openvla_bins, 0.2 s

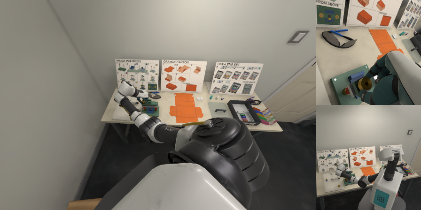R -115 -33 833, 0 63 78, 83 -43 35, 12, tips 14 28 124, 15 67 125, 7 43 69, -9 40 61, -21 40 55. Base. Head -41 51. Camera 763, 0 -63 -78

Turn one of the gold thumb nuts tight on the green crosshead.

128 128 128 128 76 65 42 128 127 128 128 129 128 128 128 128 128 128 128 128 128 129 128 128 128 128 128
